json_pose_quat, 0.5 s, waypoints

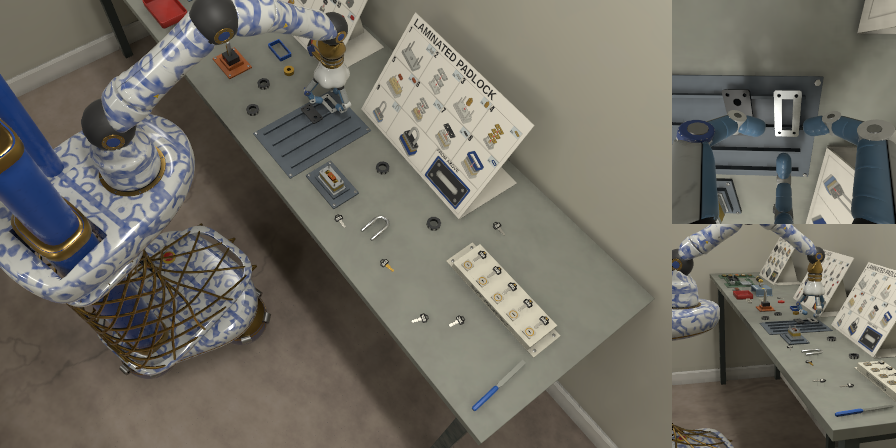R 559 -216 38, -2 0 -100, 71 -71 -2, 46, tips 0 -30 132, 27 16 133, -27 15 133. Base. Camera -271 -900 1285, 38 31 -87, 62 -78 0
{"arm": {"position": [0.559, -0.216, 0.038], "rotation": [0.006, -0.924, -0.383, 0.010], "gripper": 0.046, "thumb": [0.000, -0.030, 0.132], "index": [0.027, 0.016, 0.133], "middle": [-0.027, 0.015, 0.133]}, "base": [0.000, 0.000, 0.000]}

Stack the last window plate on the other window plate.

{"arm": {"position": [0.562, -0.217, 0.011], "rotation": [0.005, -0.924, -0.383, 0.005], "index": [0.027, 0.016, 0.132]}}
